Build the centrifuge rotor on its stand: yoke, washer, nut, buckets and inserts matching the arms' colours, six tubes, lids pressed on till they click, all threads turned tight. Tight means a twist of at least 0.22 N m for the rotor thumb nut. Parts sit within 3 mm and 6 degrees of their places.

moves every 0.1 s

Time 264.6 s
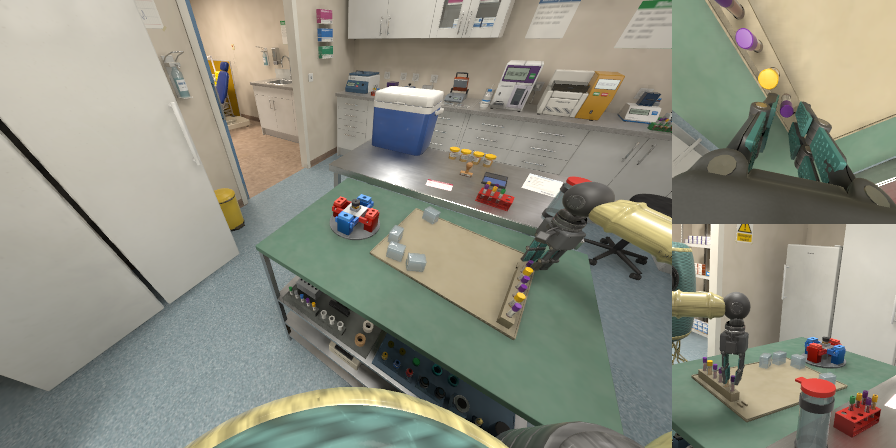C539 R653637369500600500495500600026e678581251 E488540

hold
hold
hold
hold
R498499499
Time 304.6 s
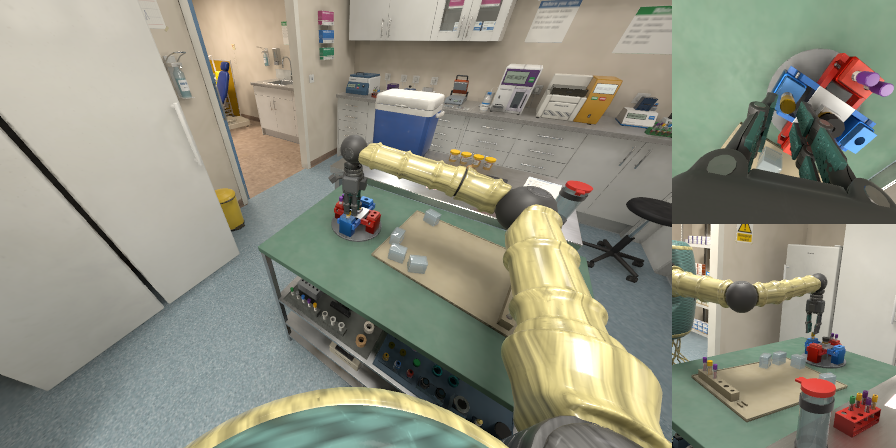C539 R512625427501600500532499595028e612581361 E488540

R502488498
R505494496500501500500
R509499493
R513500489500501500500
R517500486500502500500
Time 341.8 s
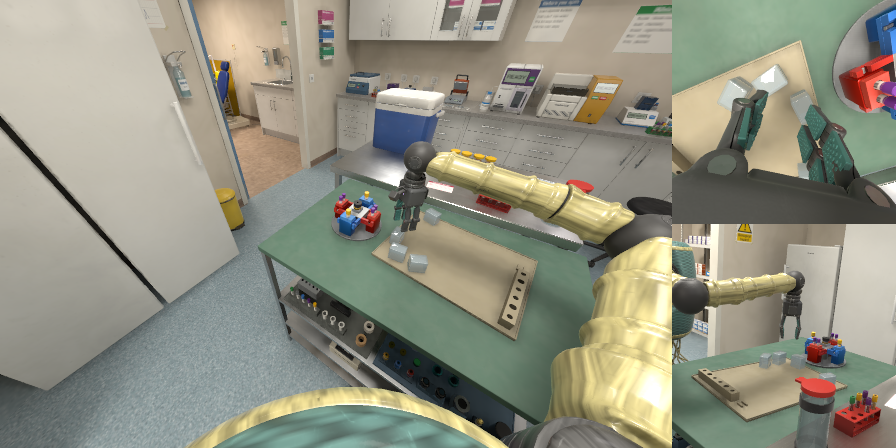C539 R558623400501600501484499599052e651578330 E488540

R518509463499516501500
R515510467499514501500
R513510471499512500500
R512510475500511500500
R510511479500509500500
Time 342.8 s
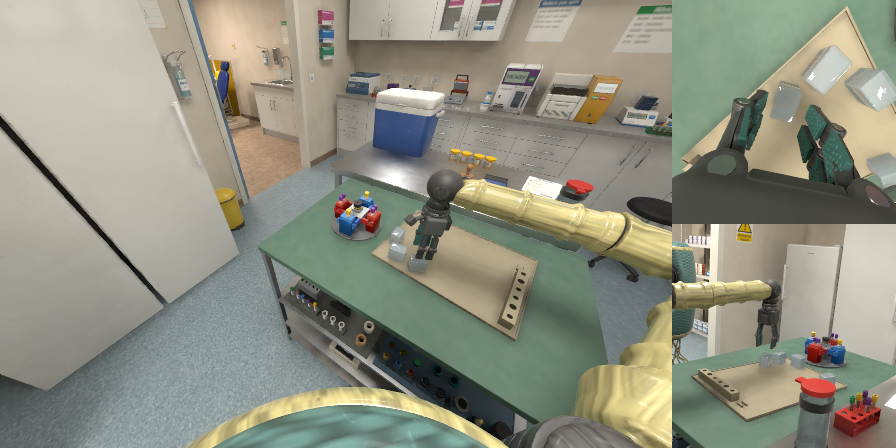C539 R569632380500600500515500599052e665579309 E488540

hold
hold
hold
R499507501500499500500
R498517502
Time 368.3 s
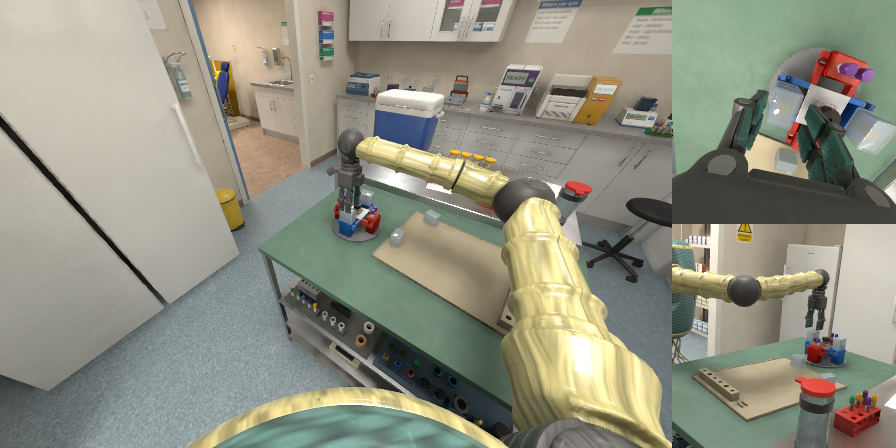C539 R510622428500600499554500584051e609576363 E488540

R514501502500502500500
R520499504500503500500
R525499505500503500500
R530499506500503500500
R535500507500504500500
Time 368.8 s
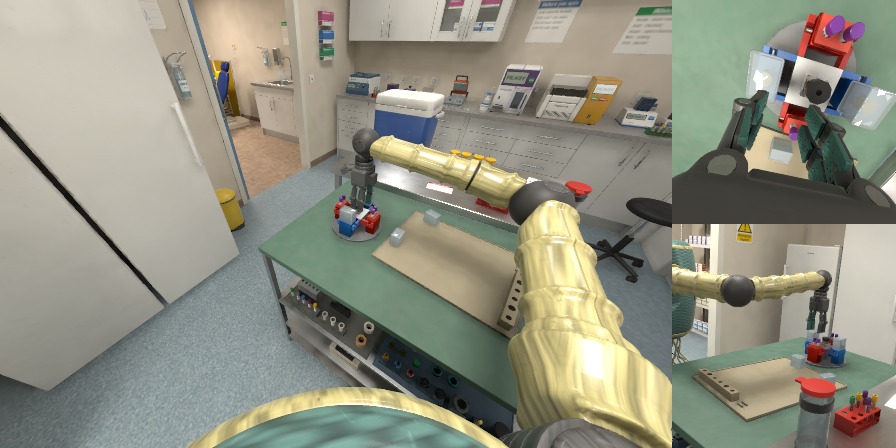C539 R523622431500600499558501581051e617576359 E488540

R541500508500505500500e524502485
R547499509500505500500e526503483
R552499510500506499500e525502483
R554500511501507499500e525500482
R554501511500506500500e524501482
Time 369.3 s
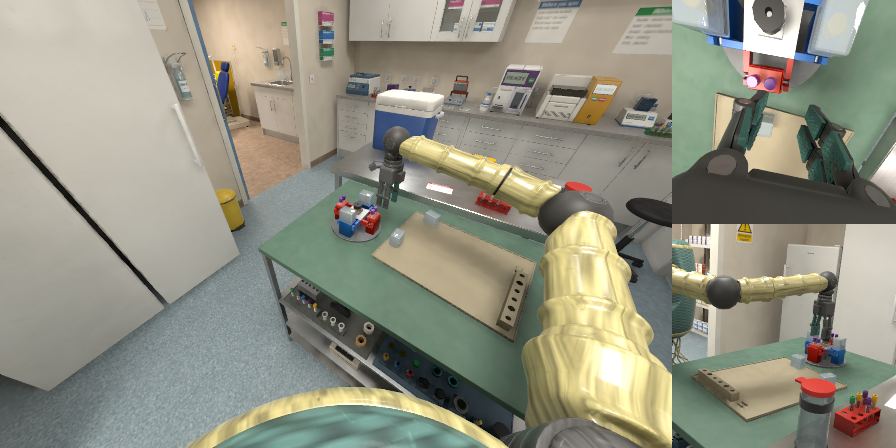C539 R550622437500600500567500574051e630577350 E488540

R555500510500506500500e522501482
R555502510500506499500e520502483
R555504511500507499500
R552506511500506500500
R550509510501506500500
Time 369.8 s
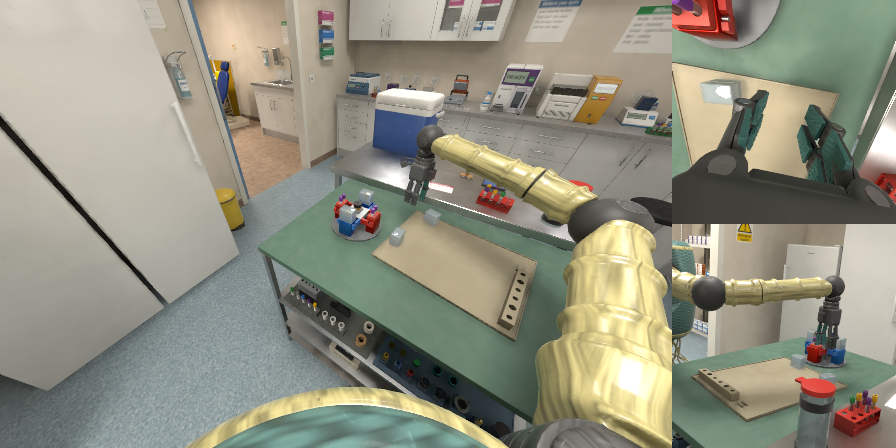C539 R579623443499600499575501566051e640577341 E488540

R546511508501505499500
R540511507500505499500
R534511506500504499500
R528511506501503500500e506506495
R523510504501503500500e504506496
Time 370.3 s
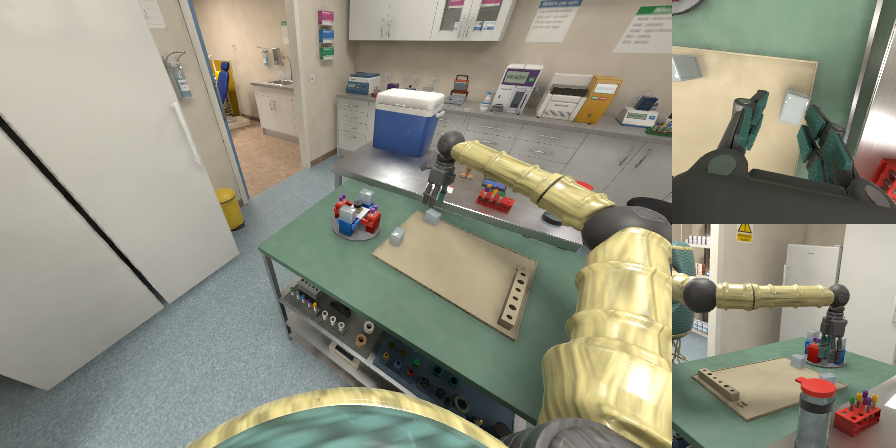C539 R599629447499600500580501560051e645578337 E488540

R518510503e503505497
R512507502500501499500
R507505501500501499500
hold
hold
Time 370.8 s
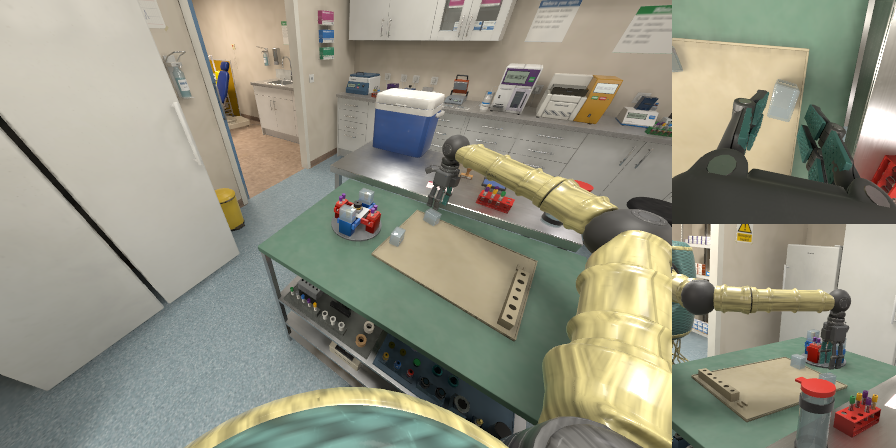C539 R604632448500600500581500558051e646579336 E488540

hold
hold
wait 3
R498507499
R497516499500501500500
R497528499
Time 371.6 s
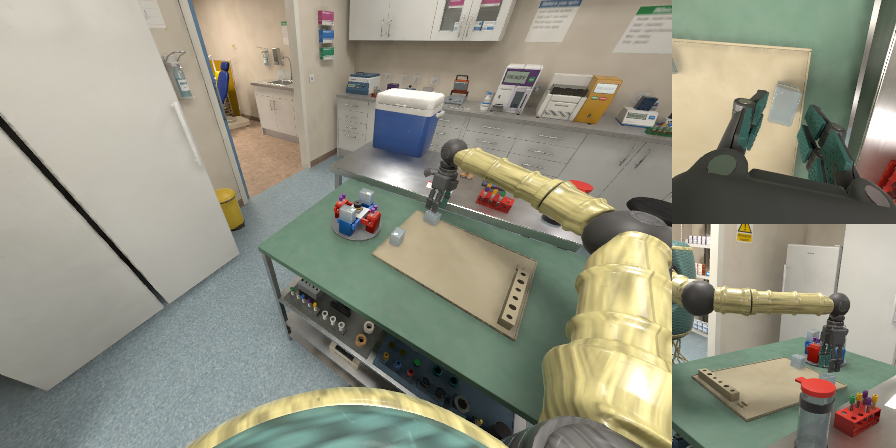C539 R603637448500600500582500558051e646580336 E488540

R499536499
R500533499
R500524499
R499511499
hold
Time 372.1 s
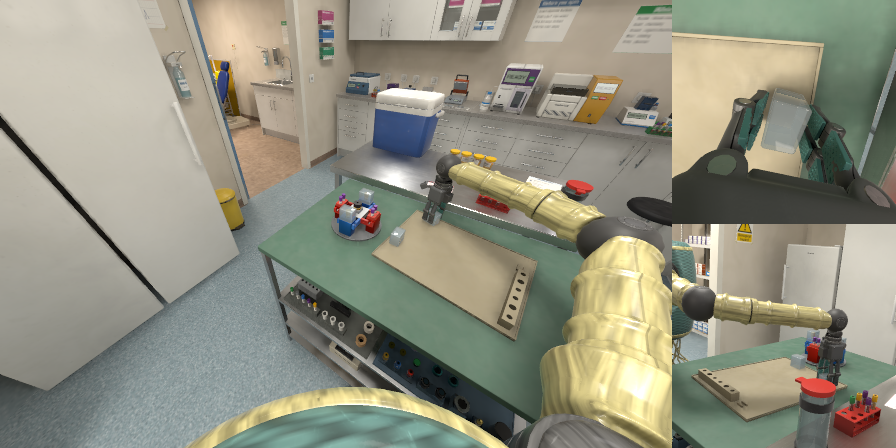C539 R603650448500600500582500558051e645584336 E488540

hold
hold
R499497501500499500500
R499495501500498500473
hold
R499498500
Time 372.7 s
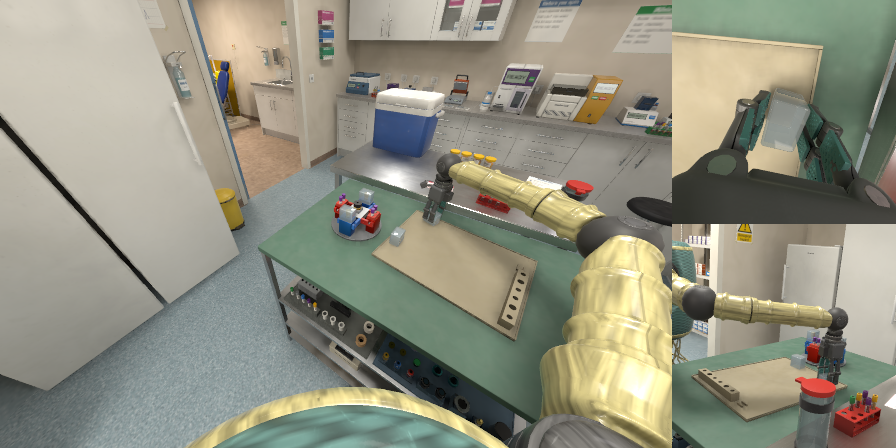C539 R603649448500600500581500559039e645584336 E488540

hold
R499498500
R497493500500501500500e500503499
R494485500501502500500e500500500
R489474500500504500500
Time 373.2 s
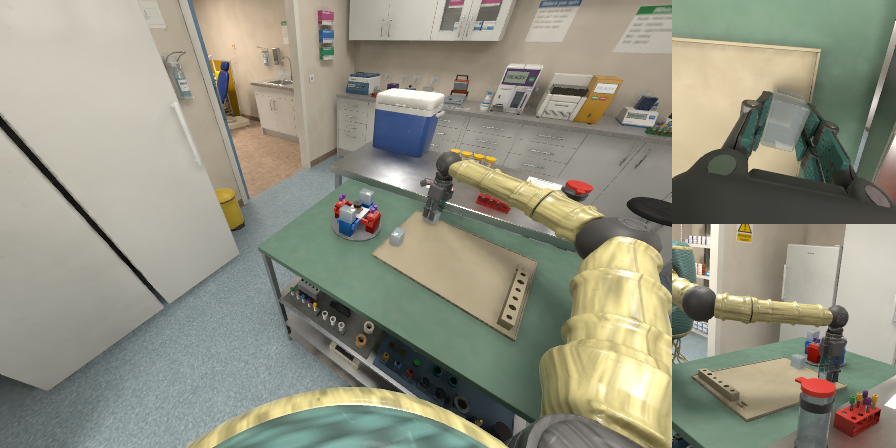C539 R602647448500600500582500558039e645584336 E488540

R484463501500505500500
R478457501500507500500
R473455501500509500500
R468456502500510500500
R465459503500512500500
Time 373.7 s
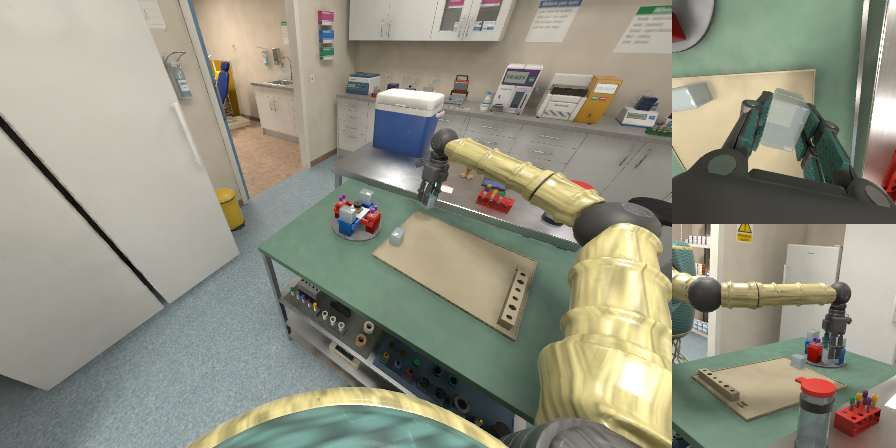C539 R590625449499600500589500546039e641577340 E488540

R459466503500514499500e481491517
R454474503500516499500
R449486504500517500500
R447494504500518500500
R446499504500518500500
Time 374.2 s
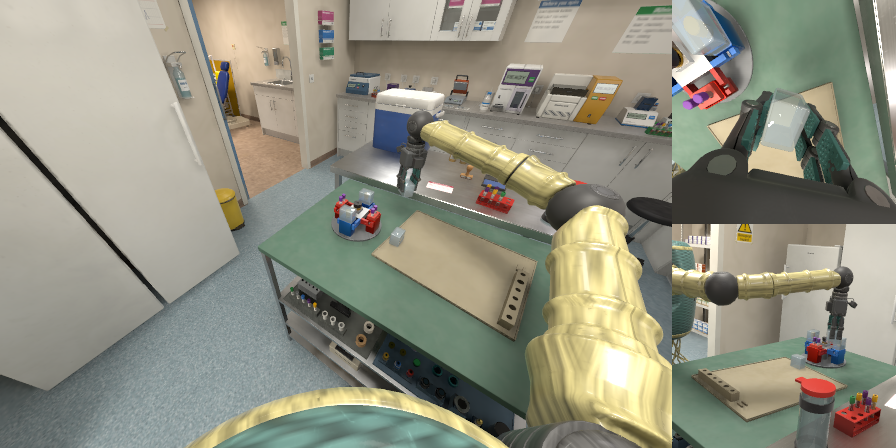C539 R566614451500600500599500517039e629572350 E488540

R445500504500519500500e471501520
R445500504501519501500e471503519
R446500504501519500500e468501520
R447499503500518500500
R447499503500518500500
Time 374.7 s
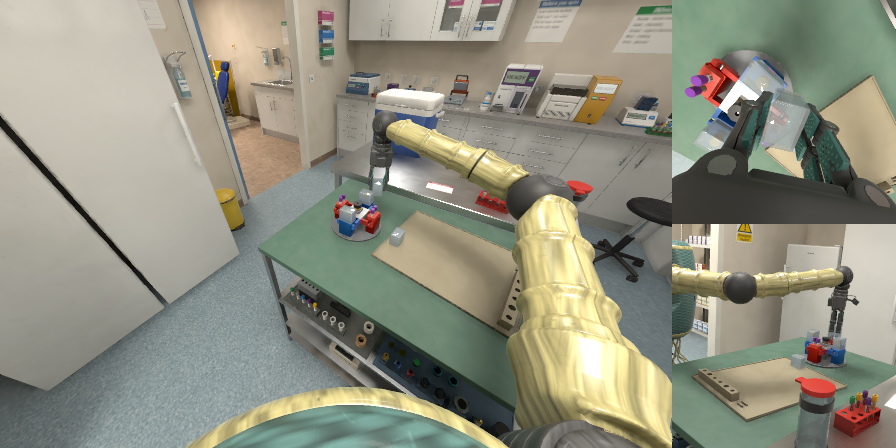C539 R536614453500600500598500482039e612573361 E488540

R450500503501517500500
R454499503501516500500
R459499502501514501500
R464499502501512500500e473502511
R470499502500510500500
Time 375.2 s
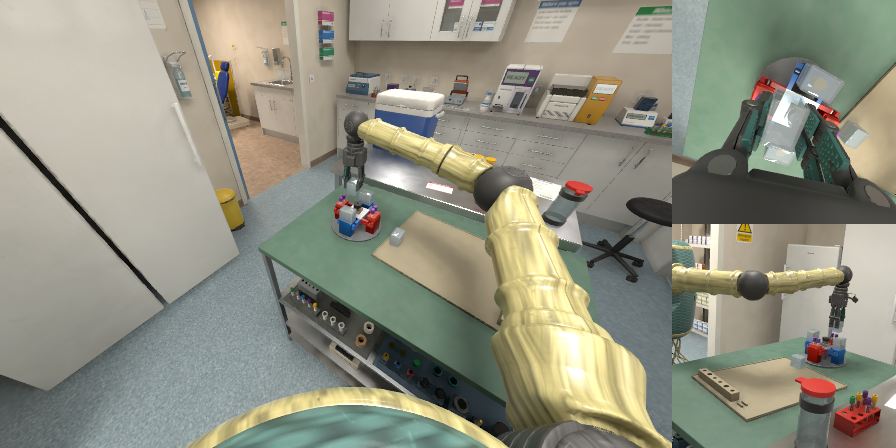C539 R513614454500600500589500455039e596572368 E488540

R475500501500509500500
R481500501500507500500
R485502500501505500500
R491503501
R495504500500502501500
